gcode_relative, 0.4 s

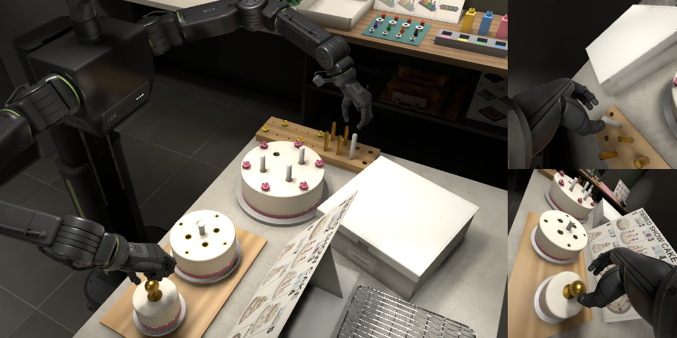R 501 -383 1058, 0 0 -100, 61 79 0, 44, tips 13 11 104, 20 67 105, 5 68 105, -8 34 56, -18 32 50. L 691 283 1071, -1 0 -100, -99 14 1, 28, tips 13 -19 105, 20 -60 106, 5 -60 106, -8 -34 55, -18 -33 50. Base. Camera 949 -733 1811, -37 64 -67, 88 48 -2

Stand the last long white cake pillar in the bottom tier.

T2 G91 G1 X3.0 Y3.1 Z-15.0 A0.0 B0.0 C0.0 S28.4
